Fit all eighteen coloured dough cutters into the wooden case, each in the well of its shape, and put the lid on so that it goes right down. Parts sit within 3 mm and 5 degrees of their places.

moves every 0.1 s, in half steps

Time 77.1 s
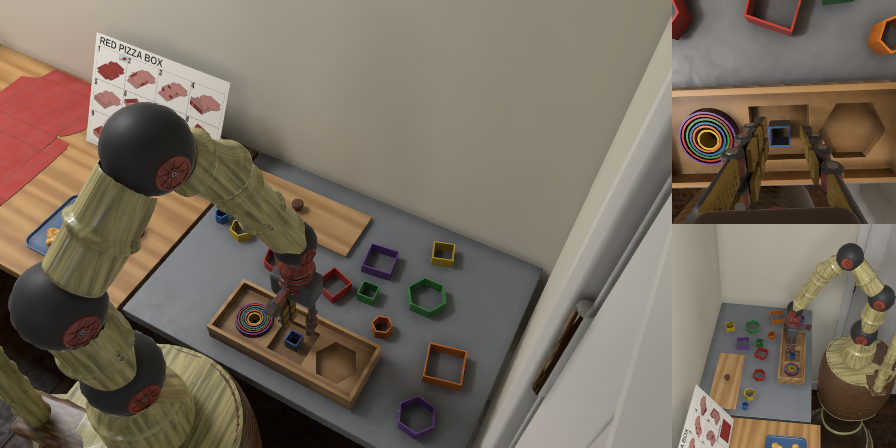C551 R488793421500600501587501452037e448634383

R578476558
R584490561500496500500
R583496559499496498500
R582496558499496498500
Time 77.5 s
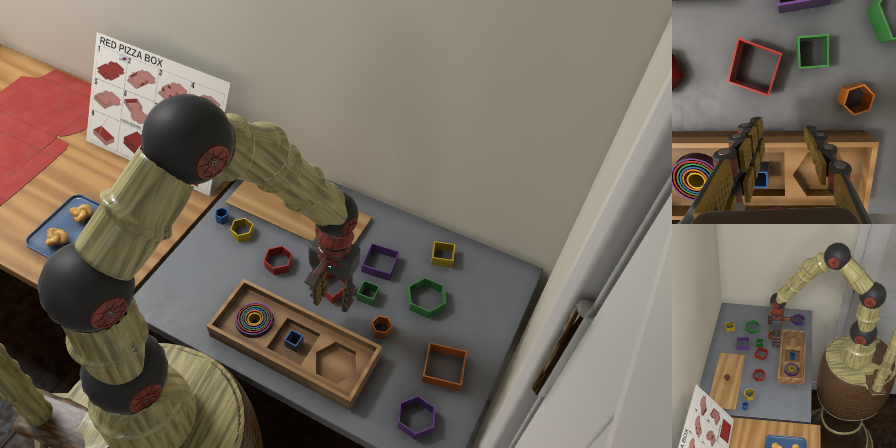C551 R506791434499600500589501454047e458638390

R580498558501496497500
R578500558501496497500
R570508553
R555514542502498499500
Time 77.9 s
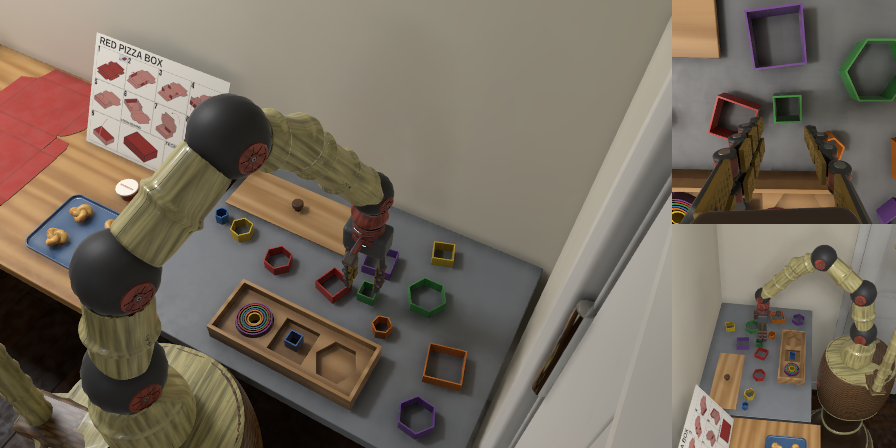C551 R522793446499600499590500456047e468645398

R530524522
R508522507
hold
hold
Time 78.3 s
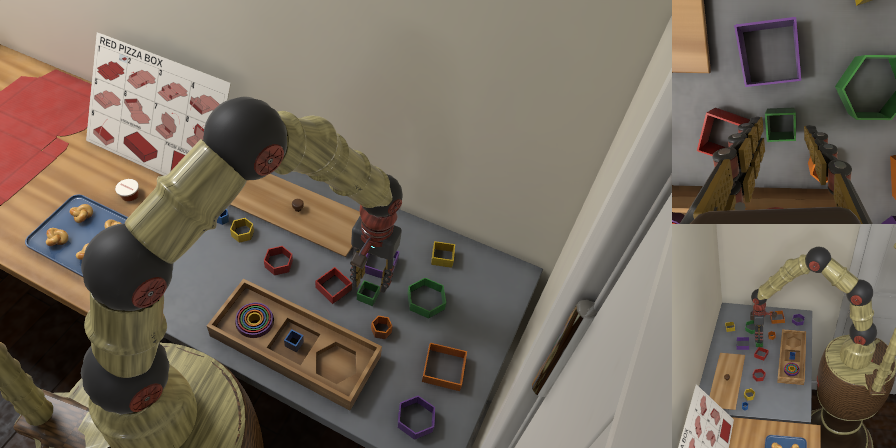C551 R525796448499600500590500457048e472649402

R496496497
hold
hold
R496516500
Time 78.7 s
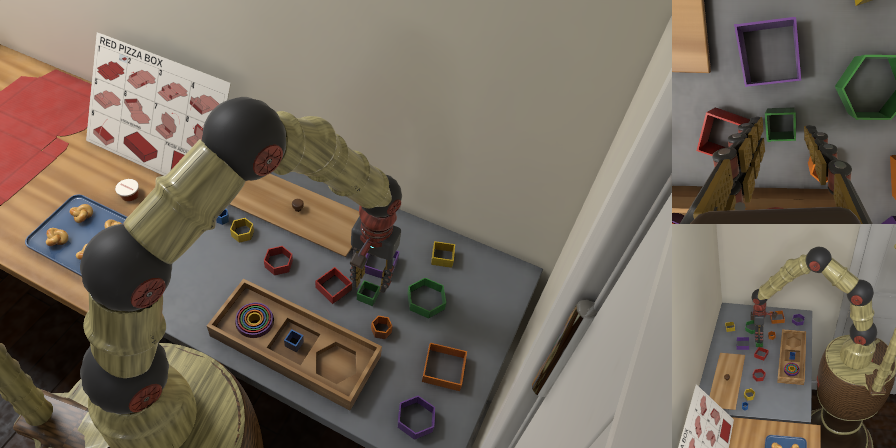C551 R525797448500600500590500457047e472649402

R491532500500502500500
R491536500
R496526500501500497487
R499514498
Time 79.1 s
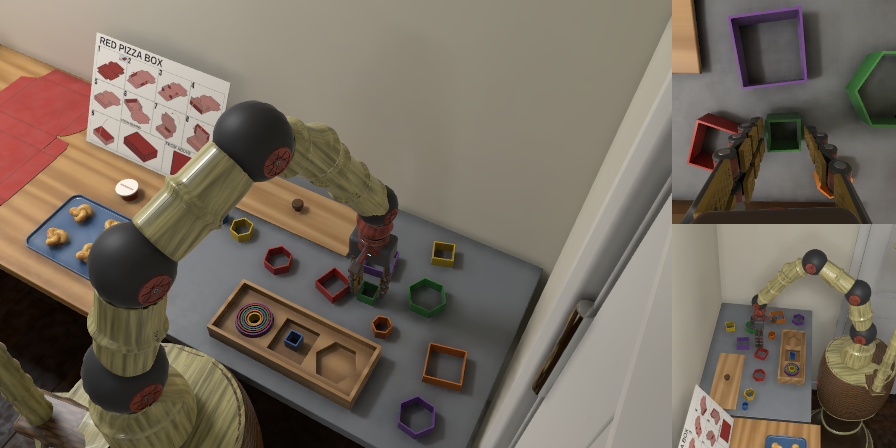C551 R524804448500600500590500456047e475653404

hold
hold
hold
R497498499
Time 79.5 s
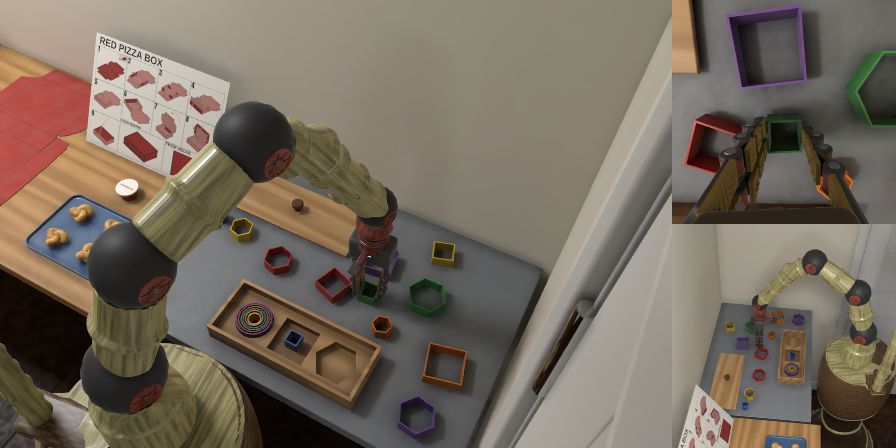C551 R524805448500600500590500456040e475653404

hold
hold
hold
R497474499
R495448496
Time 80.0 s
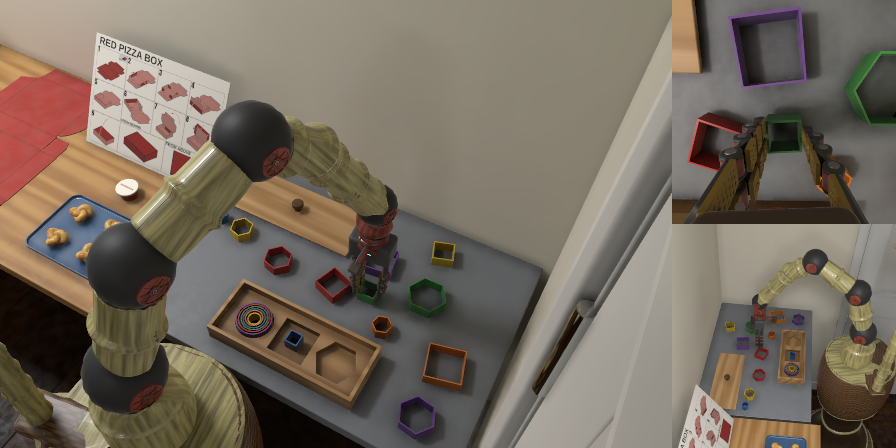C551 R524802448501600500590500456039e474652404

R484424488
R466420475500502500500
R446436459
R426462445498504501500
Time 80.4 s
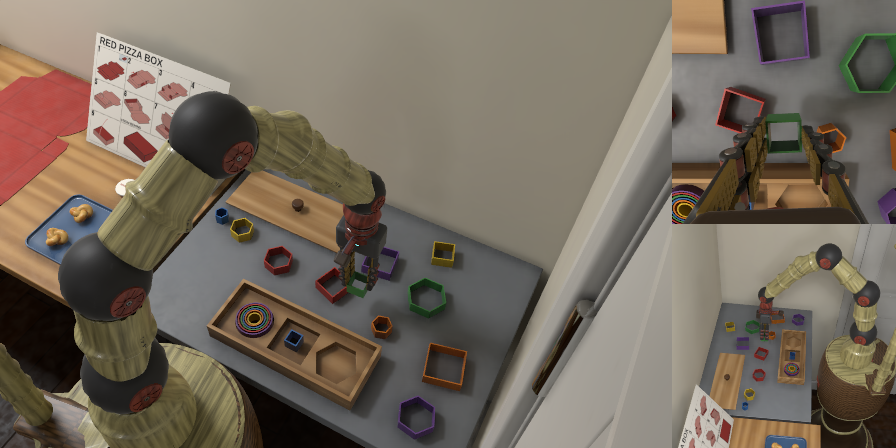C551 R513787440501600501589499454039e461639393

R417484436
R415492437499504503500
R414498435501504502500
R414498435500504500500
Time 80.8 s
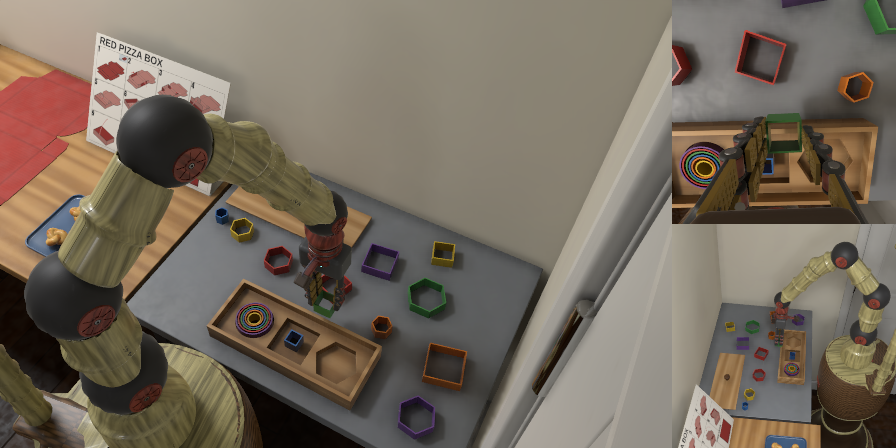C551 R498787428501600501588499452039e452634386

R418500438
R425506443498502501500
R444516456
R464522472
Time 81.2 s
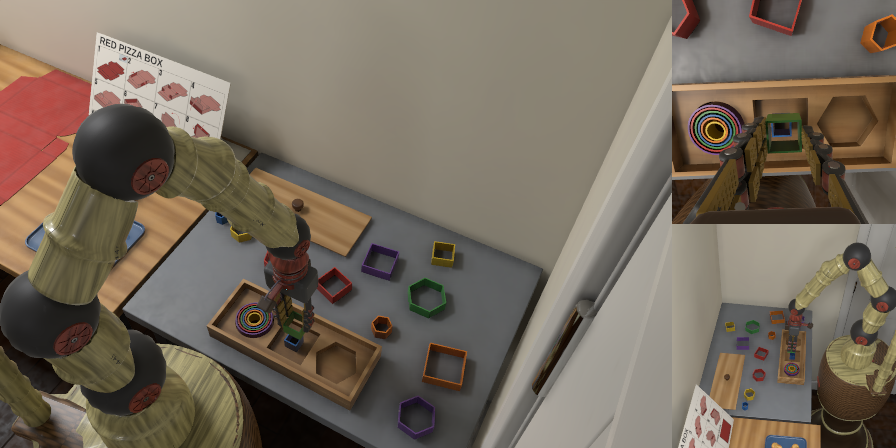C551 R484789418502600501587499451039e443631378

R483522486
R497514495
R501506497
hold
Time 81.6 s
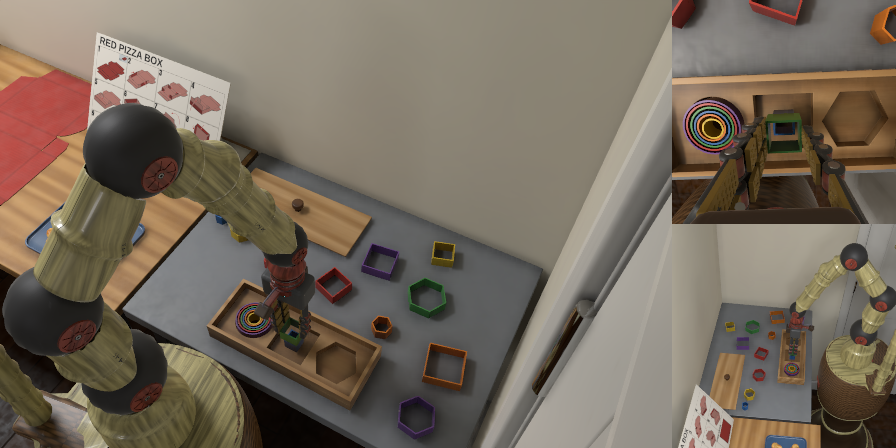C551 R483793417501600500587499451039e445633380

R499498498
R499498498
hold
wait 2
R499498498
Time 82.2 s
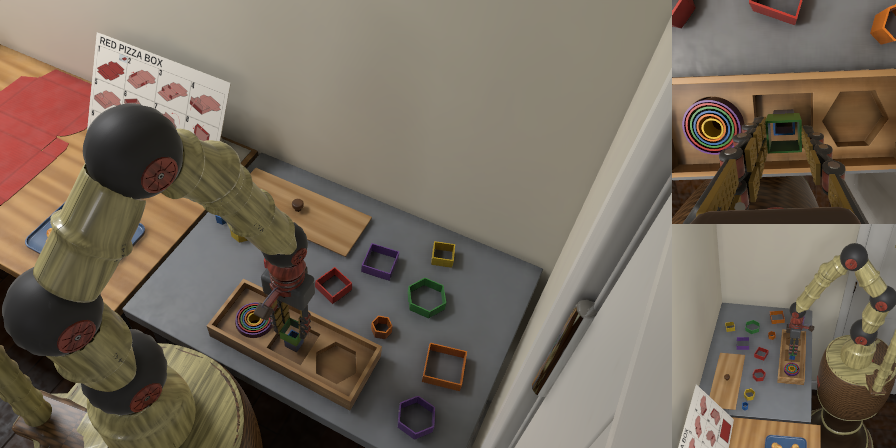C551 R483793417501600500587499451039e445633380

R499502498
R499506498
R499508498
R499510498
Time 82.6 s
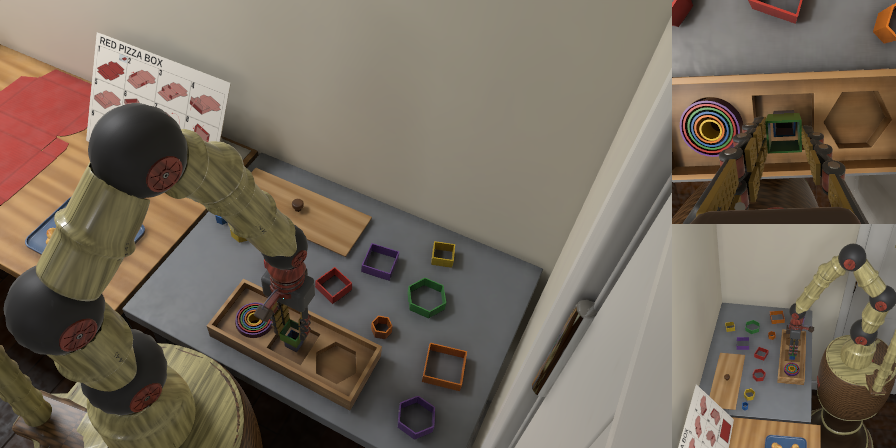C551 R483795417501600500587499451039e446634381

R499510498
R499508498
R499508498
R498508496
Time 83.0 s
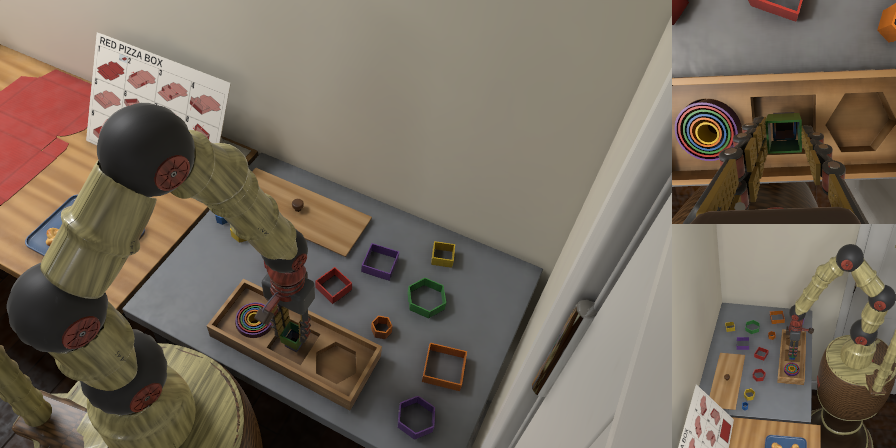C551 R483797417501600500587499451039e447635383

R498508496
R499508498
R499510498
R499510498
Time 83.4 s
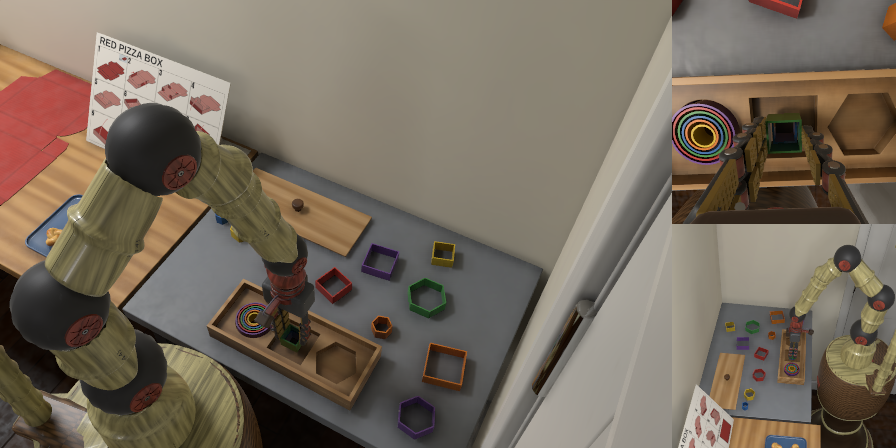C551 R482800417501600500587499451039e449636384

R499508498
R499508498
R499508498
R499506498
